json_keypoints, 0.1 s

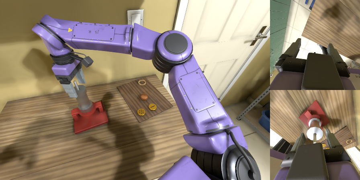R 546 -60 209, 0 0 -100, 77 -64 0, 73. L 439 390 216, 0 0 -100, 0 -100 0, 94. Base. Head -35 44. Camera 118 -47 541, 59 -41 -70, -57 -82 0
{"right": {"points": [546.4, -59.7, 328.9, 510.3, -30.0, 209.0, 582.0, -89.1, 208.8]}, "left": {"points": [439.3, 390.0, 336.1, 439.2, 333.0, 216.1, 439.3, 447.0, 216.1]}, "base": [0.0, 0.0, 0.000], "head": [-0.605, 0.768]}

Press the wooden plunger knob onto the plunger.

{"right": {"points": [541.2, -78.0, 357.2, 502.0, -52.5, 237.3, 579.8, -103.3, 237.1]}, "left": {"points": [438.8, 390.0, 336.2, 438.7, 333.0, 216.2, 438.8, 447.0, 216.2]}}
